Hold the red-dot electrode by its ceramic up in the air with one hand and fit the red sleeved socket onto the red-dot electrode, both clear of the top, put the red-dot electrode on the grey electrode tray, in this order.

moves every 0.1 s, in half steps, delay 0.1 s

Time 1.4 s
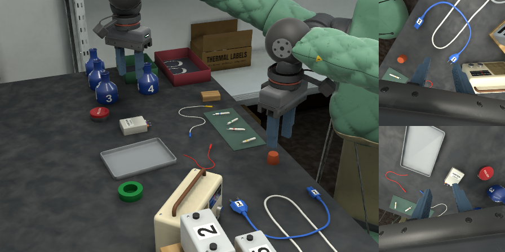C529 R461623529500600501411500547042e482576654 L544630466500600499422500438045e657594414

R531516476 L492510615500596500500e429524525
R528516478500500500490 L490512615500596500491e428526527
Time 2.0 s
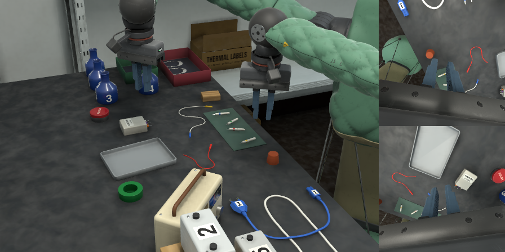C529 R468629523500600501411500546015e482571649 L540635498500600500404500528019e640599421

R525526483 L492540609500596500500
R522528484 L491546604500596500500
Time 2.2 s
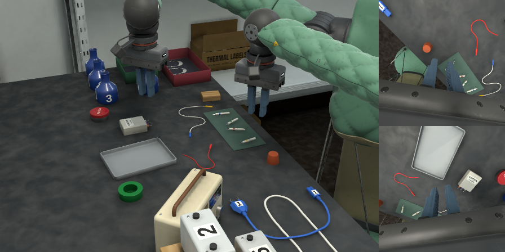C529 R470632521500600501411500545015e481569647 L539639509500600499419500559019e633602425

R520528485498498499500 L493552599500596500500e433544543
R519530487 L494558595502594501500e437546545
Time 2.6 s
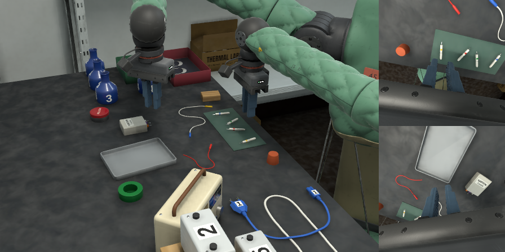C529 R474640517500600500411500545015e480569642 L536653532500600500482500598019e616613436

R511518493 L496544558500552500500e459538535
R508510494 L500528540500526500500e474526523
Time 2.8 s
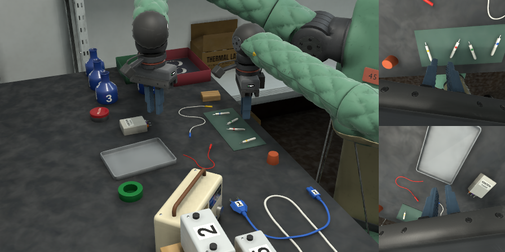C529 R475642516500600500411500545015e480568641 L535658538500600500503500600019e612616439

R507506498 L501516521e485516514
Le494504506
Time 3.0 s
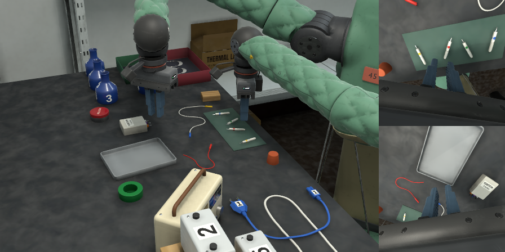C529 R476644516500600500411500545015e480568641 L535660541500600499507501600019e611617440

R504500501 L503500503502500501500
L502494501
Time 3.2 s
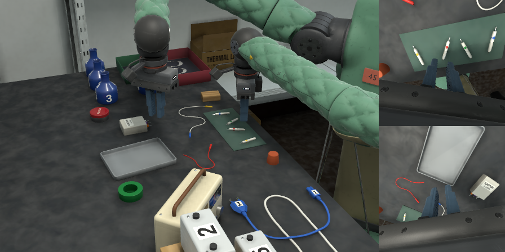C529 R476644516500600500411500545015e480570641 L535660541500600500507500600019e610617441

hold
hold
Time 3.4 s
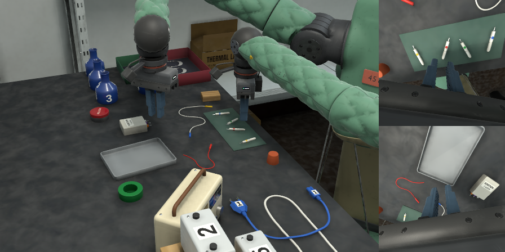C529 R476644516500600500411500545015e480569641 L535660541500600500507500600019e610617441

R504496501
R506494502 L504496501
hold
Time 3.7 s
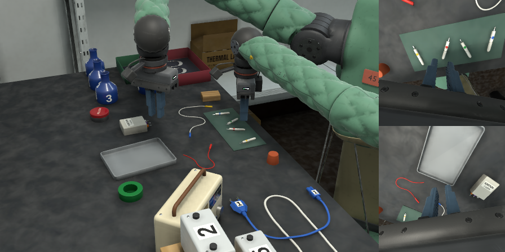C529 R476644516500600500411500545015e480569641 L535660541500600500507500600019e610617441

L504496501
R503496503 L504496501
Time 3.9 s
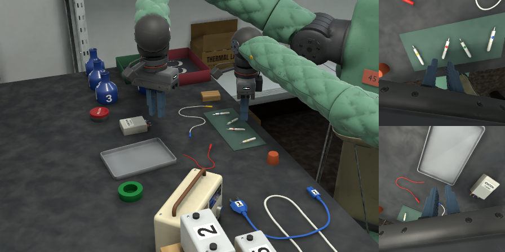C529 R476644516500600500411500545015e480569641 L535660541500600500507500600019e610617441

hold
L502500501
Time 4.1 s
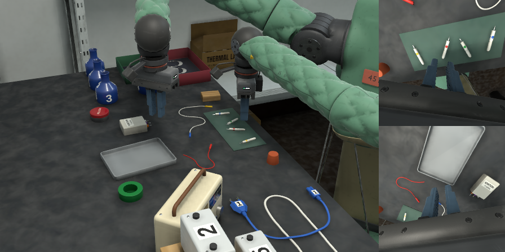C529 R476644516500600500411500545015e480569641 L536660541500600500507500600019e610617441

L494514504500504500500
L487528508500506500500
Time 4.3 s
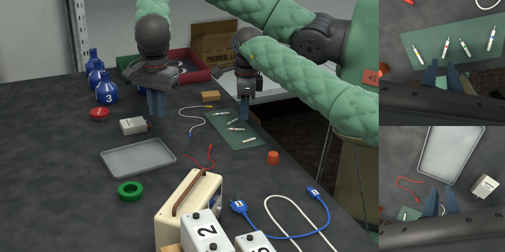C529 R476644516500600500411500545015e480569641 L536660541500600500507500600019e610617441

L489540509
L494544506499502502500
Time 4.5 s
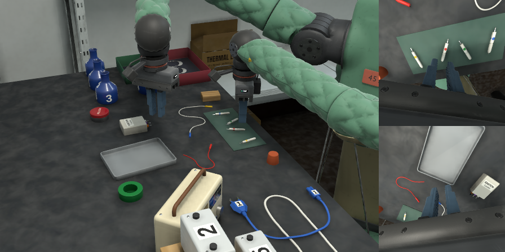C529 R476644516500600500411500545015e480569641 L534664542500600500510500600019e609620442

L499538502
L502524501
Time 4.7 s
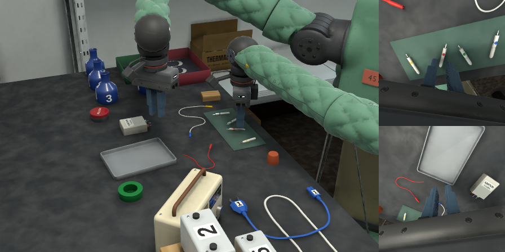C529 R476644516500600500411500545015e480569641 L533669542500600500510500599019e609622442

L502510501
L502504501500500500481
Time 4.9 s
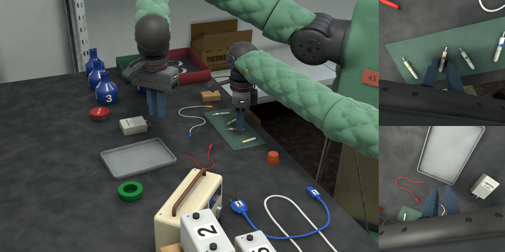C529 R476643516500600500411500545015e480569641 L533671542500600500510500599019e609623442

R502496501
hold
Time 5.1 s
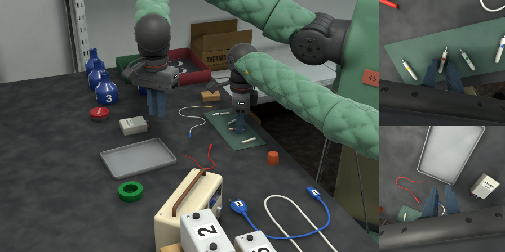C529 R476643516500600500411500545015e480569641 L533671542500600500510500599019e609623442

hold
hold
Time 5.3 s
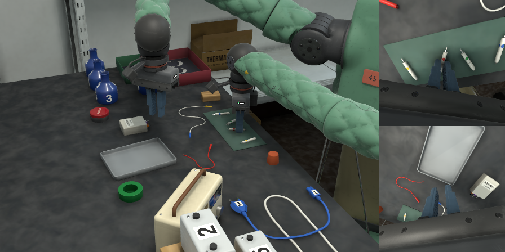C529 R476643516500600500411500545015e480569641 L533671542500600500510500599006e609623442

hold
R506498502499498502500 L503496499
R516504501499496502500 L503474499
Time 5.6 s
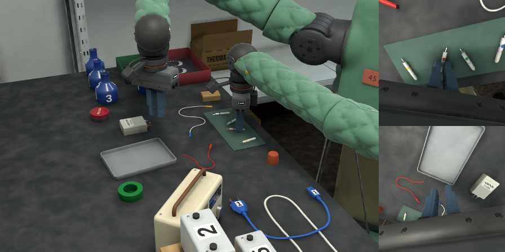C529 R476643516500600500410500545015e480569641 L533671543500600500510500599006e609623442

R531512502500492500500 L504450493
R550524502500490500500 L512432477510492503500
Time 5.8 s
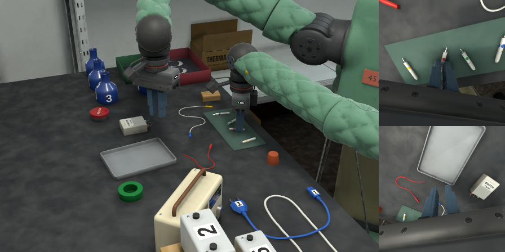C529 R477644516500600500410500543015e480569641 L533670542500600500510500599006e609623442

R565532502500488500500 L521430456522484505500
R573538501500486500500 L527444437539472509500
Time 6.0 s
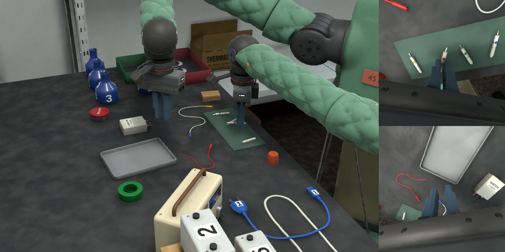C529 R481647516500600500408500540015e480570641 L533663540499600502508498600006e611620440

R577540502500486500500 L528460427551462511500
R577542502500486500500 L528472421559456513500
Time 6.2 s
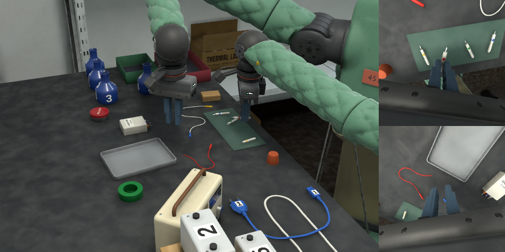C529 R491652516500600500406500534015e479569639 L537656532493598519496481598006e626630428

R575538503500486500500 L525474424559454513500e633618436
R568536503500486500500 L522474432559456513500e629614452
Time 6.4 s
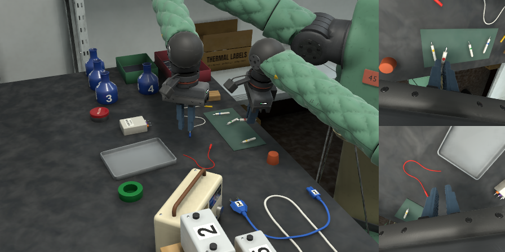C529 R498657517499600500405499530015e479568636 L539654524484592537482460590006e640642421

R559530505500488500500 L517476442557458512500e617614471
R543522504500490500500 L512480456545466511500
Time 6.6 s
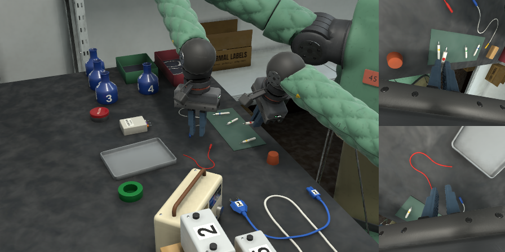C529 R505661517499600500403499525015e478567634 L541651517473581552471442576006e653653417

R528512503500492500500 L507486471533476509500
R514504502 L504492489518486504500
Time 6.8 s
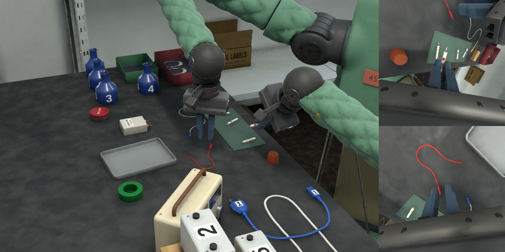C529 R509663517499600500402499522015e478567632 L542649513464572560466431563006e660660417

hold
R502496501 L501496503
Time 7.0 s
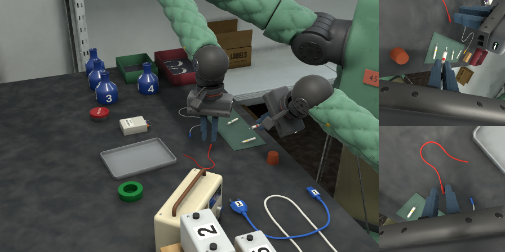C529 R510664517499600500402499521015e478567632 L543649512461568562464427558006e661662417

hold
hold
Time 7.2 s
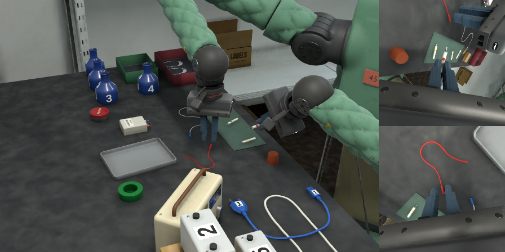C529 R510663517499600500402499521015e478567632 L542649512461568562464427558006e661662417

L504498499
R503510499
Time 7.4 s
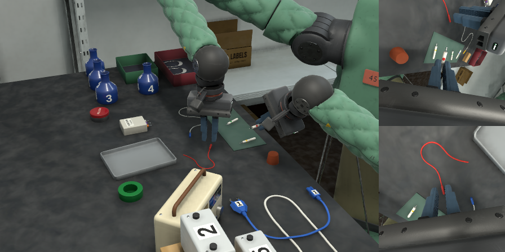C529 R510663517499600500402499521015e478567632 L543649511461568562464427558006e661662417

R503532497501502498500
R501544496
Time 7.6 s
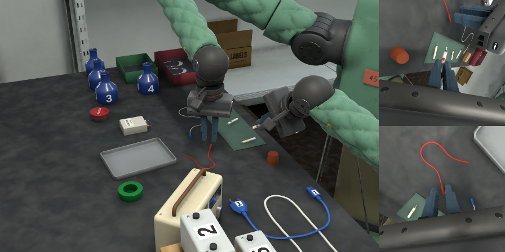C529 R510665517499600500402499521015e478567630 L543649511461569562464427558006e661662417

R501536498
R502520501
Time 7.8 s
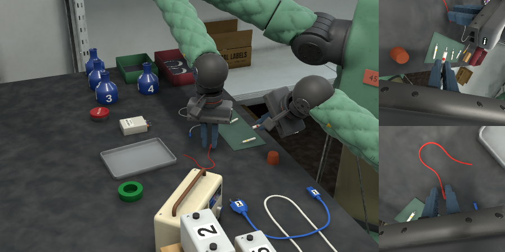C529 R510670516500600501402500522015e477567628 L543649511461569562464427558006e661662417

R504508501
R504500501498500499485
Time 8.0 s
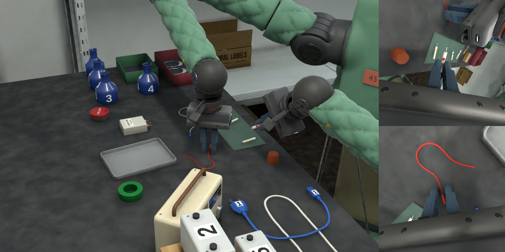C529 R510672516500600501402500522015e477568628 L543649511461569562464427558006e661662417

L502498501
R502500501500500500500
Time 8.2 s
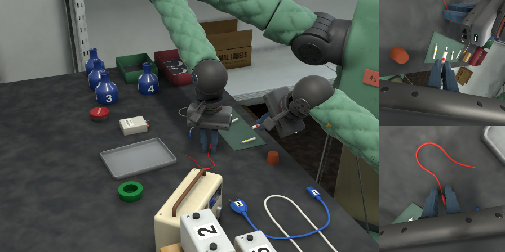C529 R510672516500600500402500522014e476568628 L543649512461569562464427558006e661662417

hold
R504490501500502500500 L502496501
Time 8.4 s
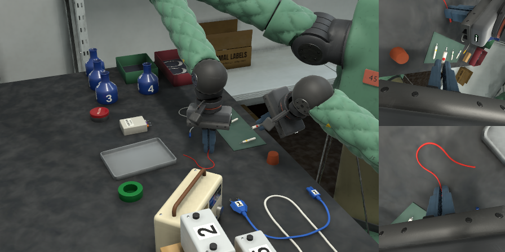C529 R510672516500600500402500522004e477568628 L543649512461569562464427558006e661662417

R504472499497504497500
R509452490489514488500
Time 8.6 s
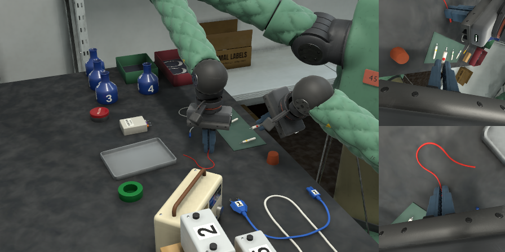C529 R510672516500600500402500522004e477568628 L543649511461569562464427558006e661662417

R518438478482528473500
R527436463473542460500
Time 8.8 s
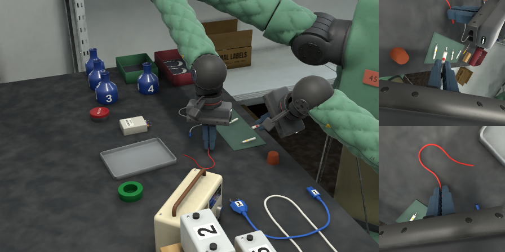C529 R511666515506600495404507528003e477573635 L543649511461568562464427558006e661662417

R533440450467550453500
R540446444464554450500
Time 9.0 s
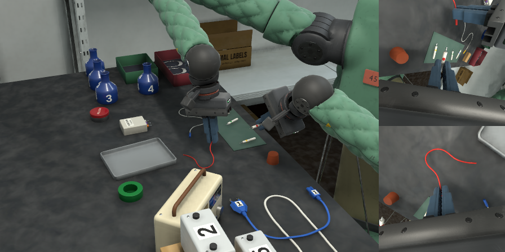C529 R514660510519597483413525542004e475581641 L543649512461569562464427558006e661662417

R546450444462556450500
R549456455464554450500
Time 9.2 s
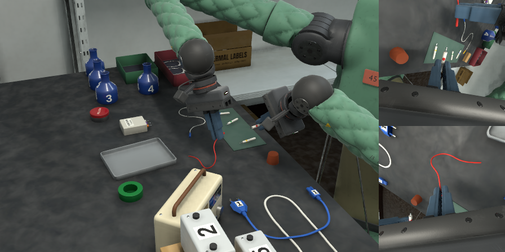C529 R518655504531589466428545553004e474591646 L542649511461569562464427558006e661662417

R545468479469544458500
R539478496475534467500
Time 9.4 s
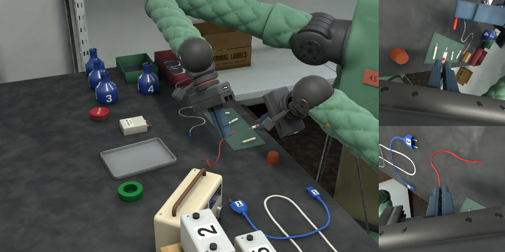C529 R521651501536581454443558558004e474597649 L542649511461569562464427558006e661662417

R530488506485522480500
R519494506492510491500
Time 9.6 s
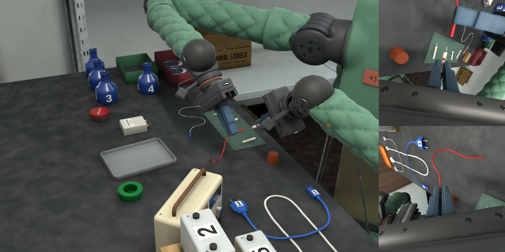C529 R526649500539570440461572558004e475619656 L542649512461569562464427558006e661662417

hold
R506498502
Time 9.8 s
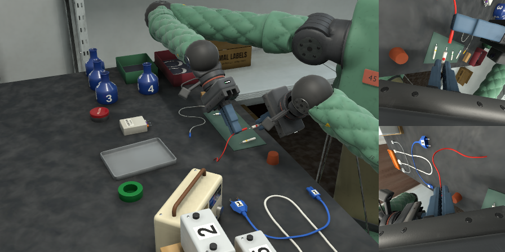C529 R527649501539568438464573558004e475622656 L542649512461569562464427558006e661662417

hold
hold
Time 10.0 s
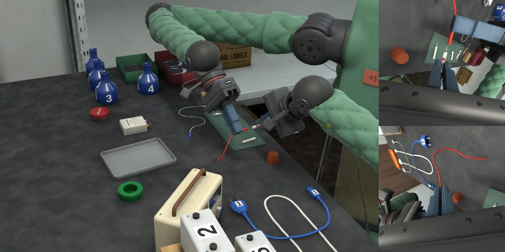C529 R527649501539568438464573558004e475622656 L543649511461568562464427558006e661662417

hold
hold
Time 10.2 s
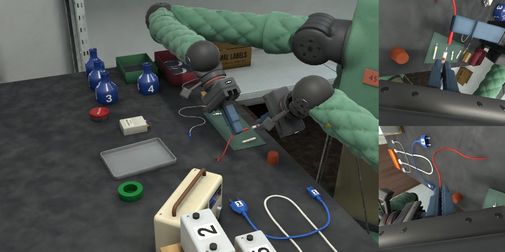C529 R527649501539568438464573558004e475622656 L543649511461569562464427558006e661662417

R501496503
hold
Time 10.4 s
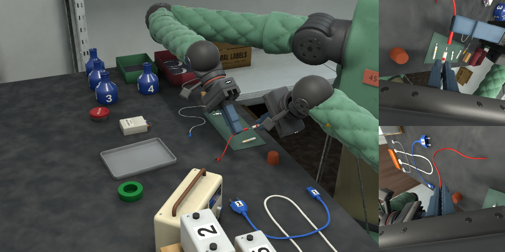C529 R527649501539568438464573558004e475622656 L542649512461569562464427558006e661662417

hold
R505500504
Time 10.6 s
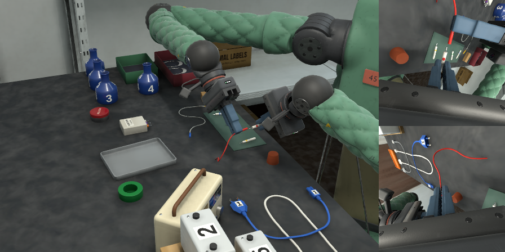C529 R527649501539568438464573558004e475623656 L542649512461569562464427558006e661662417

R507502504
hold
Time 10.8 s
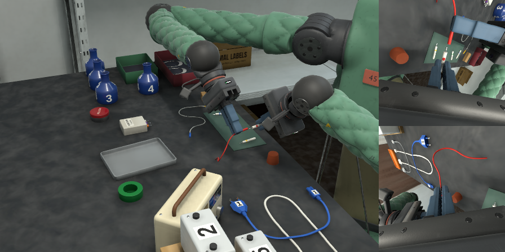C529 R528649501539568438464573558004e475623656 L542649512461569562464427558006e661662417

R505498504
hold
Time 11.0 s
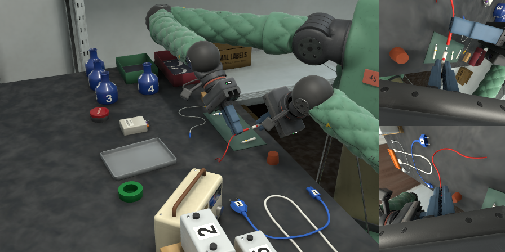C529 R528649501539568438464573558004e475624656 L542649512461569562464427558006e661662417

hold
hold
